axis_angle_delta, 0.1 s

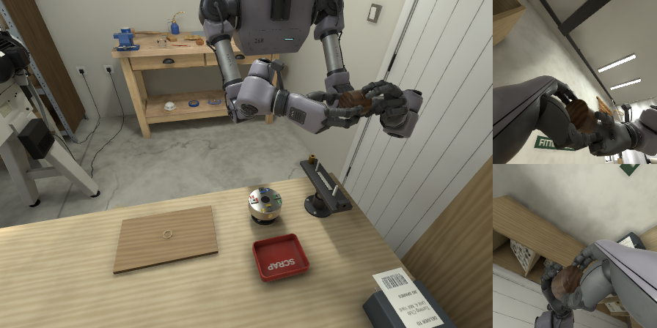R 590 -17 350, -1 100 2, 99 1 -11, 50, tips 14 15 124, 23 79 125, 5 79 125, -12 42 57, -28 39 51. L 591 16 348, 0 -100 0, -40 0 -92, 62, tips 15 -8 124, 24 -85 125, 5 -84 125, -11 -40 66, -27 -38 59. Base. Camera 1016 -390 600, -73 22 -65, 28 96 2

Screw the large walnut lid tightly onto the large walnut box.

right position: 0.0 0.0 0.0; rotation: 0.83 0.24 0.50 0.8; gripper: 3.5; thumb: 0.3 3.2 -0.8; index: -0.1 -1.7 -0.3; middle: 0.0 -1.7 -0.4; ring: 0.0 -0.1 0.1; little: 0.0 0.0 0.0
left position: 0.0 0.0 0.2; rotation: 0.87 -0.49 -0.12 0.1; gripper: 4.6; thumb: 0.0 -0.9 0.0; index: -0.1 0.9 0.0; middle: 0.0 1.0 0.0; ring: 0.0 -0.1 0.0
base: 0.0 0.0 0.0
